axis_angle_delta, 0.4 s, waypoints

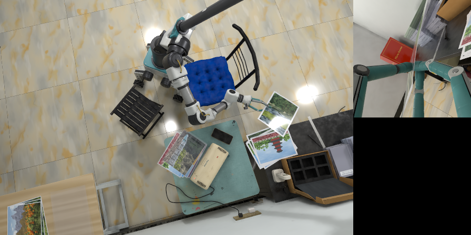R 907 -148 156, 100 7 -1, -1 3 -100, 1, tips 0 -4 198, 3 1 200, 8 10 198. Base. Camera 467 -800 1866, -9 19 -98, 93 37 -1

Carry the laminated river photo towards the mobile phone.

position: 0.2 -7.8 -1.0; rotation: 0.56 0.17 -0.81 12.9; gripper: 7.9; thumb: 0.0 4.0 -2.1; index: -4.8 -2.6 -3.4; middle: 3.7 -3.6 -3.2
base: 0.0 0.0 0.0
